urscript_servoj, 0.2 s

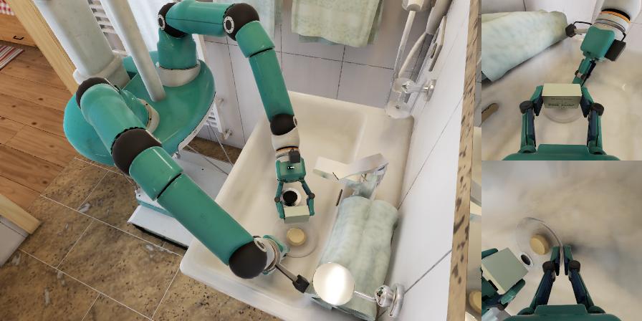R joints 24 62 52 10 64 -12, 622 -328 29, 10 46 -88, -27 -84 -47, 6. L joints -23 76 73 117 28 26, 630 -242 87, 42 -82 -39, -88 -47 2, 59. Torso joints 493. Camera 736 -597 797, -34 51 -79, 90 41 -12
servoj([0.4161, 1.0884, 0.8996, 0.1745, 1.1171, -0.2041]) # right
rq_move(240) # right
servoj([-0.4023, 1.3268, 1.2720, 2.0446, 0.4878, 0.4589]) # left
rq_move(97) # left
set_torso([0.493])

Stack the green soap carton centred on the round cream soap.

servoj([0.4168, 1.0897, 0.9010, 0.1723, 1.1133, -0.2047]) # right
rq_move(255) # right
servoj([-0.4263, 1.4220, 1.1468, 2.0918, 0.4913, 0.4103]) # left
rq_move(112) # left
